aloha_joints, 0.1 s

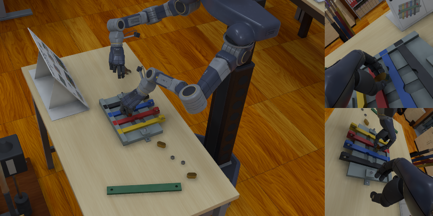R joints 69 53 -81 99 81 -77 -46, 439 -201 972, -1 0 -100, 36 93 0, 35, tips 14 22 124, 24 71 125, 7 71 126, -10 40 66, -22 39 59. L joints 20 73 -112 95 30 -65 100, 484 2 906, 0 -11 -99, -100 0 1, 15, tips 15 -30 124, 23 -60 125, 6 -60 125, -10 -42 56, -22 -42 51. Torso joints 664. Base. Camera 1056 1321 2307, -36 -63 -69, -89 45 5
[0.345, 1.276, -1.950, 1.654, 0.530, -1.132, 1.739, 0.15, 0.015, -0.030, 0.124, 0.023, -0.060, 0.125, 0.006, -0.060, 0.125, -0.010, -0.042, 0.056, -0.022, -0.042, 0.051, 1.196, 0.932, -1.407, 1.721, 1.412, -1.339, -0.807, 0.36, 0.014, 0.022, 0.124, 0.024, 0.071, 0.125, 0.007, 0.071, 0.126, -0.010, 0.040, 0.066, -0.022, 0.039, 0.059, 0.664, 0.000, 0.000, 0.000]

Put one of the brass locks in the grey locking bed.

[0.345, 1.271, -1.953, 1.648, 0.524, -1.127, 1.738, 0.00, 0.017, -0.052, 0.117, 0.022, -0.049, 0.121, 0.006, -0.050, 0.121, -0.010, -0.042, 0.056, -0.022, -0.042, 0.051, 1.196, 0.932, -1.407, 1.721, 1.412, -1.339, -0.807, 0.36, 0.015, 0.021, 0.124, 0.024, 0.070, 0.125, 0.007, 0.071, 0.126, -0.010, 0.040, 0.066, -0.021, 0.040, 0.059, 0.664, 0.000, 0.000, 0.000]
